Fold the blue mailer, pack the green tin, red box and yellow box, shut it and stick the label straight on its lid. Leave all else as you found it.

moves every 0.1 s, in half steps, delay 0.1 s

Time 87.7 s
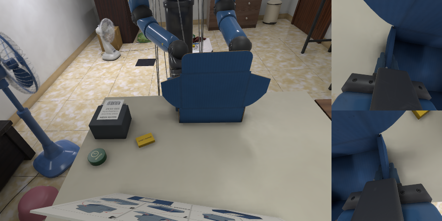C540 R502625396498587451400501506016e464559492 L557625392496586449400501508014e562561499

hold
R498520499497502500510 L497506497502502501512
R500502500500500500518 L500500497502500501520
R501498498497500500500
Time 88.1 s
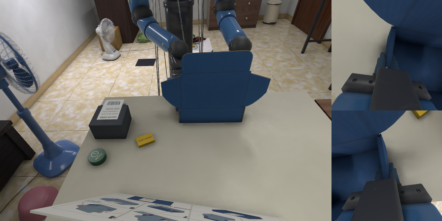C540 R501625397498588453400501507016e464559492 L557625392496587450400500508014e562561500

hold
hold
R499496502 L499494502
R499462502 L499460502
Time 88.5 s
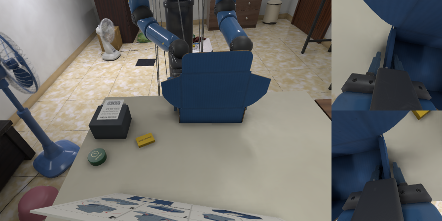C540 R502625396498588452400501506034e464559493 L557624392496587450400500508034e562561500

R500422500 L499424502
R500404503 L499406502
R493406505500502500540 L501408508
R466422503504508498540 L500428534
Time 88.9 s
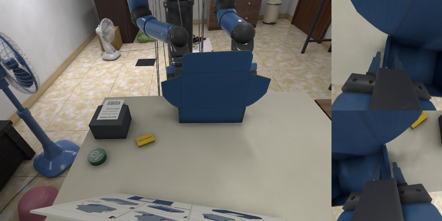C540 R502608397498587451400501506034e463560495 L557607392496586450400500508034e562561502

R433442501508514496540 L502452562
R408460500510520498540 L503476586
R395474500511522496540 L501494603
R389480501511524496527 L501500611
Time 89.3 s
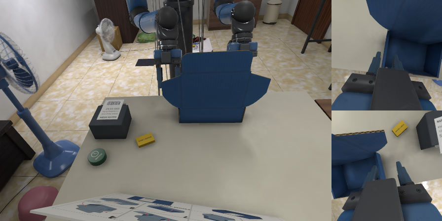C540 R486596397495590457402503518068e459560495 L558598407496586450400500508034e562560519

R388480502513524498500 L502500599
R389480501513524498500 L502502554
R391482502513524498500 L500504506
R396494514513524498500 L500504487
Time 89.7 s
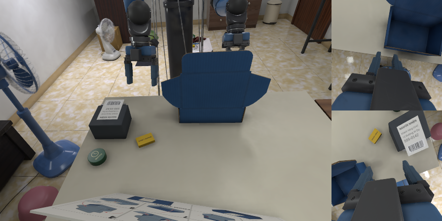C540 R461591398491594467407504536088e456560493 L558598424496586449400500508034e563557532

R405512532511522496500
R425534560507518498500
R452546575504512501500 L500498503
R479532553
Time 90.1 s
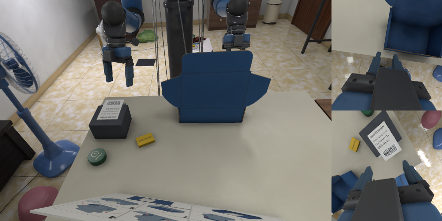C540 R443596408489596475413503550088e454561501 L558598422496586450400500508034e562558531

hold
R500502500
hold
R500502497501500498500
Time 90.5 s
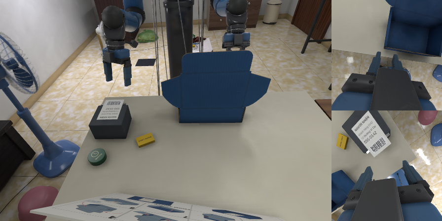C540 R441598412488596475414502551088e454561504 L558598422496586450400500508034e563558531

B505497505
B514491513
B523485521
B530482526
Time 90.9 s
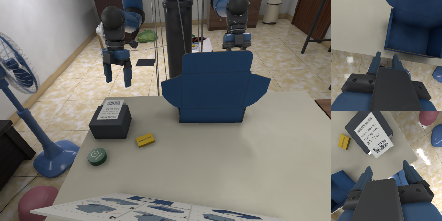C540 R442597408489596475412503548088e451561496 L559598421497586449400500505034e559557528

B533481529
B531482528
B526484524
B518489517
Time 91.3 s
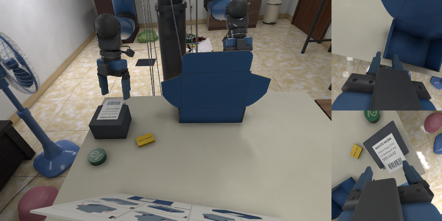C540 R443599386492597475409503541088e445561478 L558598410502587450400500497034e550558518

B508495509
hold
B499500501
B501499501
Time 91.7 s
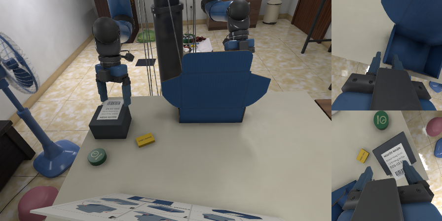C540 R445598382492596475408503538088e445561475 L559598409503586450400500494034e549558517

B503498502
B504498503
B505497504
B505497504
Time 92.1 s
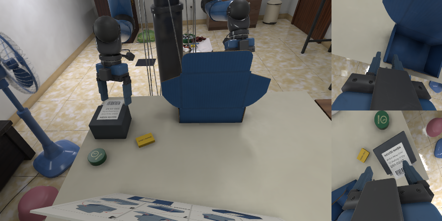C540 R445598381493596475407503538088e444561473 L560598408503586450400500494034e548558516

B506497505
B506496506
B506496506
B506496506
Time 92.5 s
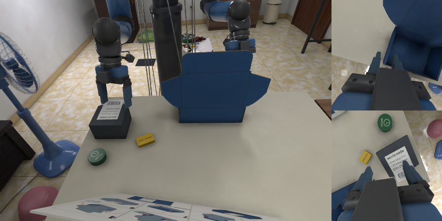C540 R446598378493596474407503536088e444561469 L560598407504586450400500492034e547558514

B507495507
B508495507
B509495507
B509495508
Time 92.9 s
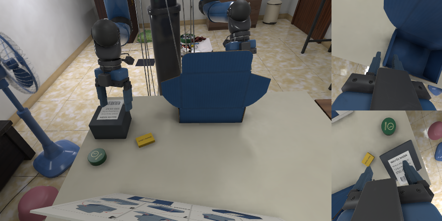C540 R447598373494596474406503534088e443561465 L560598404505586450401500490034e545558512

B509494509
B509494508
B509494508
B508495508
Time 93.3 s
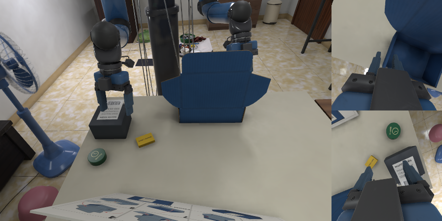C540 R448598367494596474405503532088e442561459 L561598402506586450401500487034e542558508

B508495508
B509495508
B509494508
B508495508
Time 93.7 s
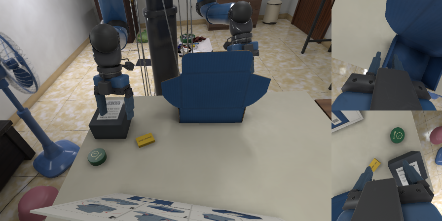C540 R450598362495596474404503529088e441561454 L561598399508586450401500485034e540558506

B508495508
B508495507
B507495506
B506496506
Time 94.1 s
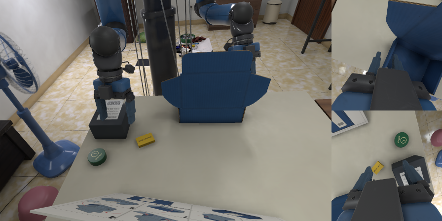C540 R451598357495596474404503527088e440561449 L562598397509586450402500483034e538558503

B506496506
B506497505
B505497505
B504498504
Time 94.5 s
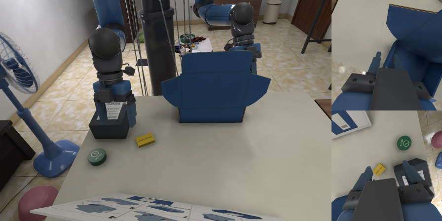C540 R452598354496596474403503526088e440561445 L562598395510586451402500481034e537558501

B503498503
B503498502
B502498502
hold
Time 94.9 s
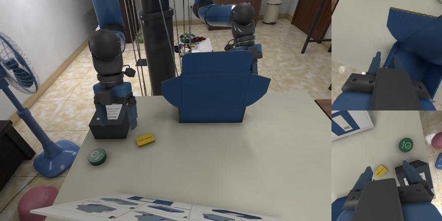C540 R453598352496596474403503525088e440561443 L563598394510586451402500480034e537558500

hold
hold
hold
hold
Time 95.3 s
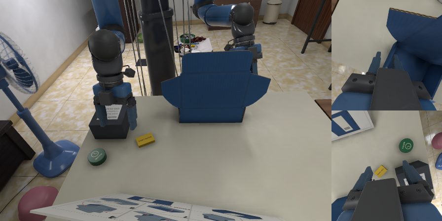C540 R453598352496596474403503525088e440561443 L563598394510586451402500480034e536558500

hold
hold
hold
hold
hold
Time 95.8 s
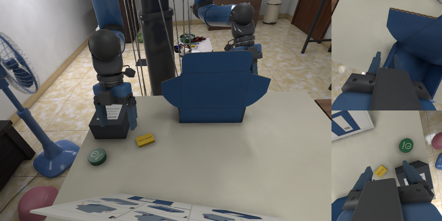C540 R453598352496596474403503524088e440561443 L563598394510586451402500480034e536558500

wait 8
R496502499 L504502498500502500494
R470516493503506500500 L528516492500516500500
R439530485507514501500 L551532486498530499500
R426536482508516499500 L562538482497534500500
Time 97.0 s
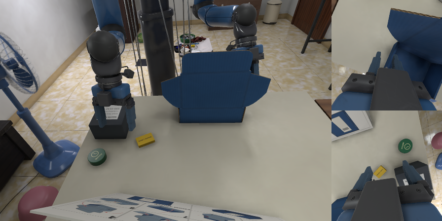C540 R448601351495597476404502528088e439561442 L567601393506586450401500489034e534559495

R426538482508514499500 L560536482498532499500
R427538480507514501500 L536522491498520499500
R432534484507514501500 L511506499500508500500
R458518493504510501500
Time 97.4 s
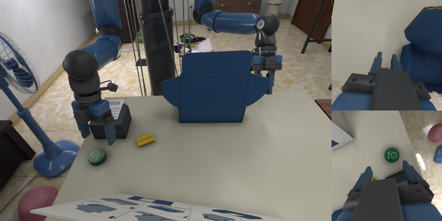C540 R432609347493598482408501539088e438560436 L577607390496586448400499508028e535560487

R486504498
hold
hold
hold
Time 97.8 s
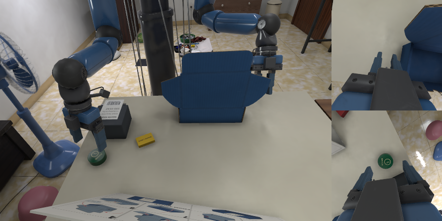C540 R428611346493598484409500541088e438560435 L576607391496586449400500508028e535560487

hold
R502498501
R502496504 L500498503
R500498503
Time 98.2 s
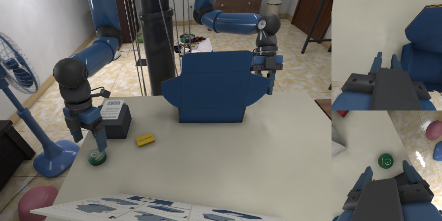C540 R429611346493598484409500541088e438560435 L577607390496586449400500508028e535560487

hold
hold
R503526497
R504554493501500498500
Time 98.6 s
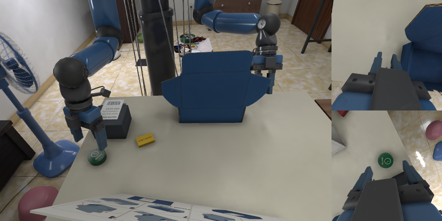C540 R429611346492598484409500541088e438560435 L577607391496586449400500508028e535560487

R504560495
R503552497
R501542498
R501532498
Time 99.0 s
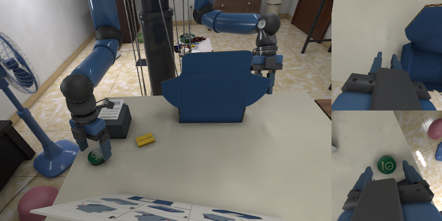C540 R429624345493599485409500541088e438560434 L577607391496586449400500508028e535560487

R500516500
R500504500
hold
R502500501500500500496
hold
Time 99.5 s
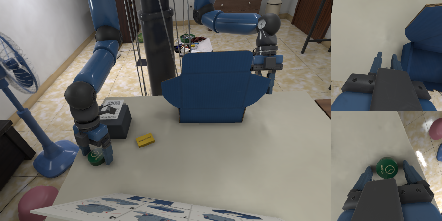C540 R430627345493599484409500541088e438560434 L577607391496586449400500508028e535560487

hold
hold
R500498500500500500496
hold
R500500500500500500496
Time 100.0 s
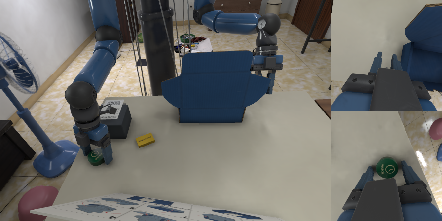C540 R430627345493599484409500541080e438560434 L577607391496586449400500508028e535560487

hold
R500500500500500500496
hold
R499498502500500500496
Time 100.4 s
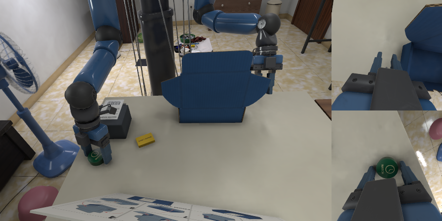C540 R430627345493599484409500541072e438560434 L577607391496586449400500508028e535560487

hold
R500500500500500500496
hold
R500500500500500500496
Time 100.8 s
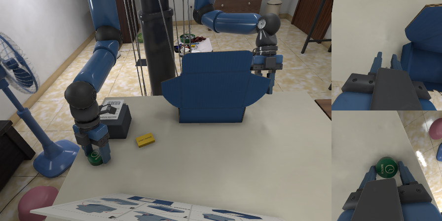C540 R429627345493599484409500541064e438560434 L577607391496586449400500508028e535560487

hold
R500500500500500500496
hold
R500498500500500500496
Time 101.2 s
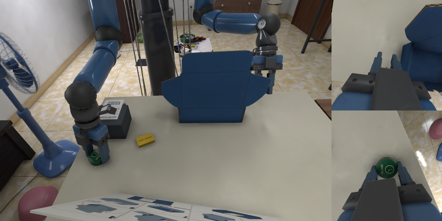C540 R429627345493599485409500541057e438560434 L577607391496586449400500508028e535560487

hold
R500494500500500500496
R500462500
R500432500
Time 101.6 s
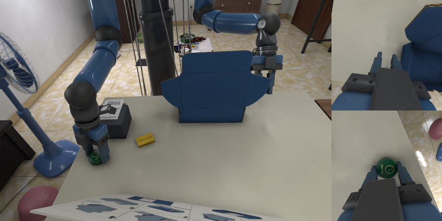C540 R429626345493599485409500541057e438560434 L577607391496586449400500508028e535560487

R500448500500500500505
R499482502
hold
hold
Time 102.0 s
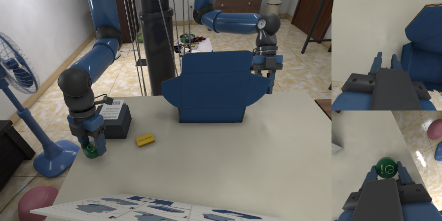C540 R429617345493599484409500541057e438560434 L577607391496586449400500508028e535560487

hold
hold
R528474529497498500500
R553448558496496499500
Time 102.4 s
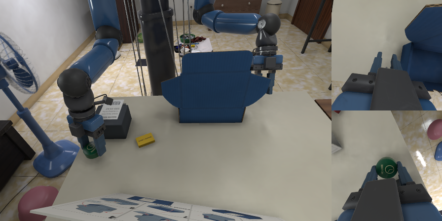C540 R430616346493599484409500541057e438560437 L577607391496586449400500508028e535560487

R562440569496494499500 L500498503
R562442569496496499500
R564448570496496499500
R565456571494496498500
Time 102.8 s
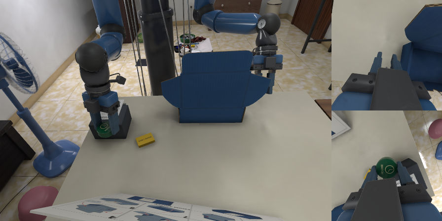C540 R444604361494598480408502538057e438561452 L577607391496586449400500508028e535560488

R569464574493496496500
R570472575490494497500
R573480575488494495500
R580486573488494495500
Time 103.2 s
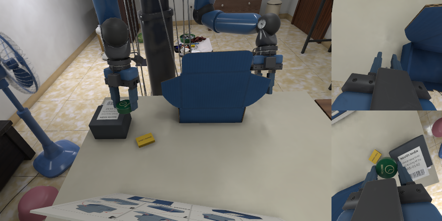C540 R459596377496596473406506534057e431559466 L577607391496586449400500508028e535560487

R584492568496488499500
R588498564506482502500
R594506556513476503500
R600510549516472506500
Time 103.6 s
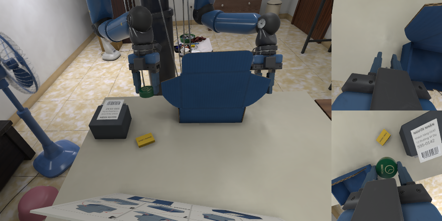C540 R478595391499596472403506524057e425559462 L577606391496586449400500508028e535560487

R604510538516474506500
R606510524515480504500
R607510507509488502500
R610508491
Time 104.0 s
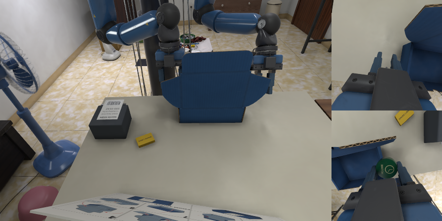C540 R500598398499598482400500508057e439561449 L577607391496586449400500508028e535560487

R609506480
R606506474
R606508474501500498500
R602510476
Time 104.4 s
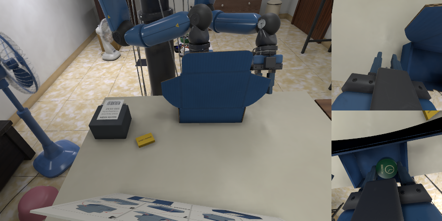C540 R524600393499598483400500507057e458558439 L577607391496586449400500508028e535560488

R581518479
R554532486
R526552494
R508566499
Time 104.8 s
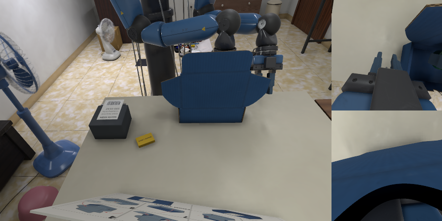C540 R540606389499599483400500507057e469555434 L577607391496586449400500508028e535560488

R499576502
R497578500
R500562500
R500538500500500500513
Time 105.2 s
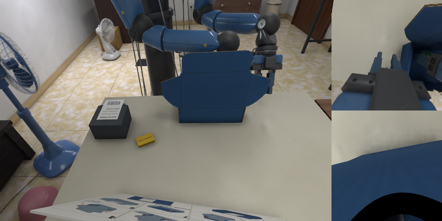C540 R540622389499599483400500507057e469554434 L577607391496586449400500508028e535560487

R500516500
hold
hold
hold
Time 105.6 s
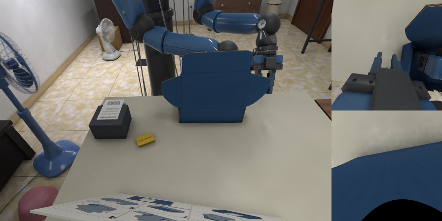C540 R540626389499599483400500507066e470554434 L577607391496586449400500508028e535560487

R499500502
hold
hold
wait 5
R499456502
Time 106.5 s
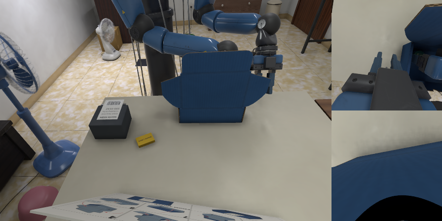C540 R540626389499599483400500507070e470554434 L577607391496586449400500508028e535560487

R499414502
R499400502
R494404500497500500500
R467424501487498500500
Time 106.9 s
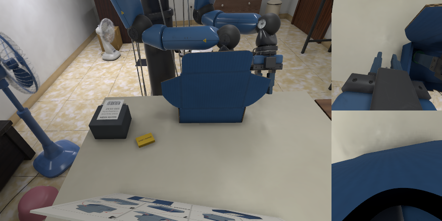C540 R539608389499598482400501507070e468555435 L577607391496586449400500508028e535560487

R435450505476496498500
R409474509466494497500
R393486509459494496500
R387490509455494494500
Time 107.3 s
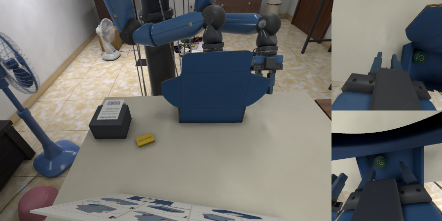C540 R524599391502593463400504503070e447561446 L577607391495586449400499508028e535560487

R387490509454494495500
R390490503454494495500
R391490499461496496500
R393498496496500502500
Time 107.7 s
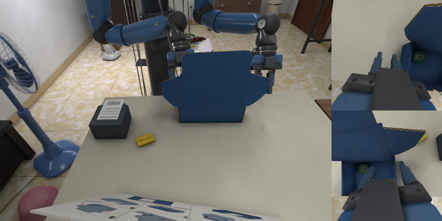C540 R500597392508576435400508497070e416558456 L577607391496586449400500508028e535560487

R399506493533504507500
R413506489550508509500
R424506488555508510500
R429506485555508510500
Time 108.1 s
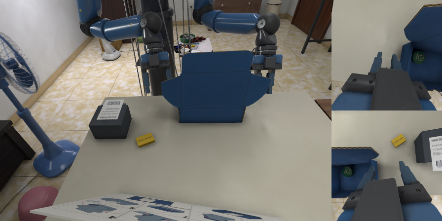C540 R479597391503589455400504502070e418557468 L576606391496586449400500508028e535560487

R430506475558508509500
R430506459546504508500
R432506429506496502500
R437508404470488498500
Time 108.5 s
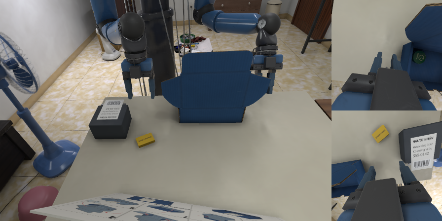C540 R464599383498599487400499505070e433560462 L577607391496586449400500508028e535560488

R445508395456486499500
R452508393459488499500
R454510393476494501500
R457514393492498501500
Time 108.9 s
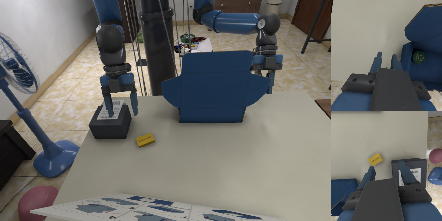C540 R451601361502592461400501496070e437561459 L576606391496586449400500508028e535560488

R456514392
R456514394
R455512396
R455512399497500500500
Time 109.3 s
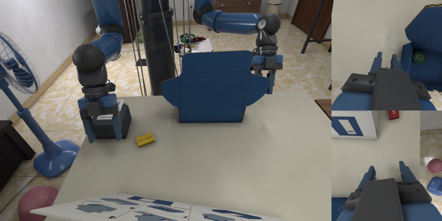C540 R441604337502591459400500496070e438560438 L577607391496586449400500508028e535560487

R455512399
R458514398
R456514397
R461510410
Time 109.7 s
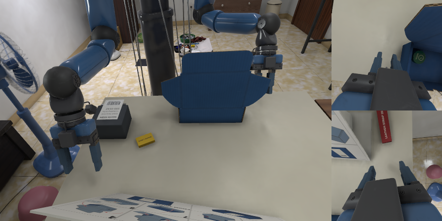C540 R431607315502591458400500495070e435555416 L577607391496586449400500508028e535560488

R479504451
hold
R503498503
hold
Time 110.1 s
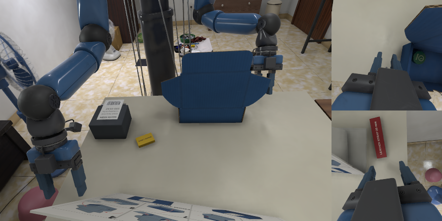C540 R426608306502591458400500496070e434552410 L577607391496586449400500508028e535560487

hold
hold
R503504497
hold
